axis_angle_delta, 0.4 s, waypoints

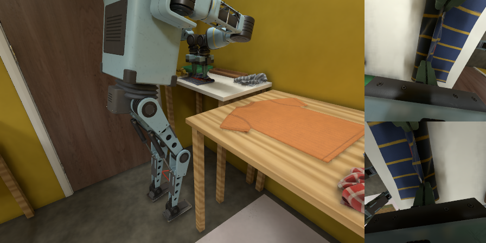R 398 18 841, 0 0 -100, 99 -12 0, 2. L 415 137 842, 0 0 -100, -99 12 0, 2. Base. Camera -471 -869 1127, 54 72 -44, 78 -62 -6

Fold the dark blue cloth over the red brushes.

right position: -0.7 0.1 -1.2; rotation: -0.30 -0.95 0.07 0.6; gripper: 0.5
left position: -0.7 0.1 -1.3; rotation: -0.14 0.99 -0.02 0.5; gripper: 0.4
base: 0.0 0.0 0.0
